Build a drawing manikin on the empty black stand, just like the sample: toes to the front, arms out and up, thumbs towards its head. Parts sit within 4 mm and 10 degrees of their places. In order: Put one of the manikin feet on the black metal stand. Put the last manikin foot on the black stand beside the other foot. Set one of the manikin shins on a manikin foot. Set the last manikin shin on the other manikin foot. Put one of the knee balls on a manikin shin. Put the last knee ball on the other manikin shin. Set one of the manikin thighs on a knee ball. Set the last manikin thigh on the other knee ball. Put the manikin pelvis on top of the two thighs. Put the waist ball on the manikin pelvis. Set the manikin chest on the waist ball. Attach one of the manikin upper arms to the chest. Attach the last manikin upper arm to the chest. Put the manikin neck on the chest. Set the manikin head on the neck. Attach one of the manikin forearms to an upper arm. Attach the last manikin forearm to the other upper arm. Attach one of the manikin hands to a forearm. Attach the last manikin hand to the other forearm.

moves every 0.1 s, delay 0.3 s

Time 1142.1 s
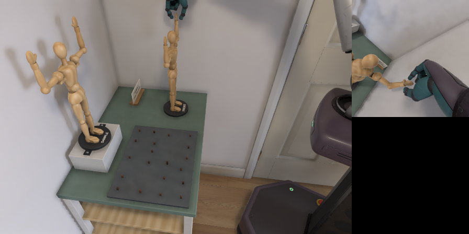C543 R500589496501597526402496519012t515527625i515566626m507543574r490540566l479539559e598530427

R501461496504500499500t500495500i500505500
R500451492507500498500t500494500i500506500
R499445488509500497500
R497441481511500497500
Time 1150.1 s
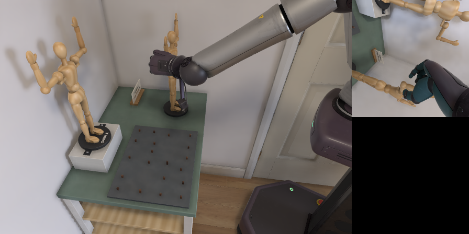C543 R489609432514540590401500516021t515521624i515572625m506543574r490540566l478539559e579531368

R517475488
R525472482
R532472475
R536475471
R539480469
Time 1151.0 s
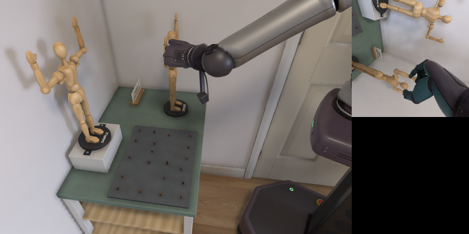C543 R504595420514540591401500515021t515521624i515572625m506543574r490540566l479539559e596519367

R516510488i501513498
R507509495t500495499
R503504499
hold
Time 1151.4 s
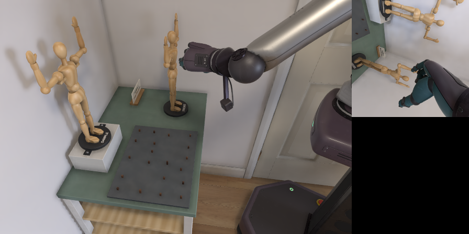C543 R516594410514540591401500515065t515493624i515601625m506543574r490540566l479539559e606515367

hold
hold
hold
hold
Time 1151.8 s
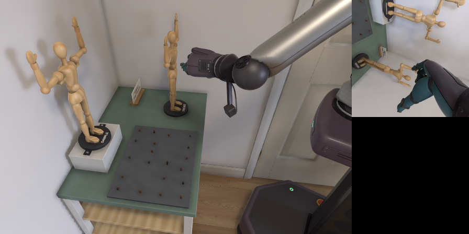C543 R518596409514540590401500516071t515488623i515604624m506543574r490540566l479539559e606515367

hold
hold
hold
hold
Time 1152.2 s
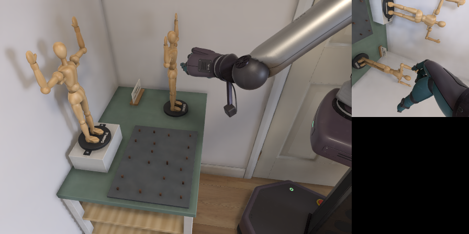C543 R518596409514540590401500516071t515488623i515604624m506543574r490540566l479539559e606515367

hold
hold
hold
hold
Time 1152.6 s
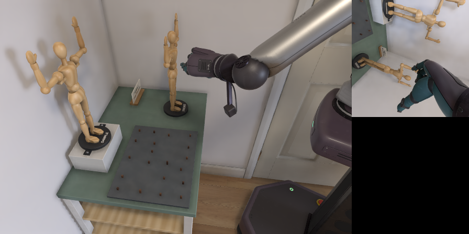C543 R518596409514540590401500516071t515488623i515604624m506543574r490540566l479539559e606515367

done
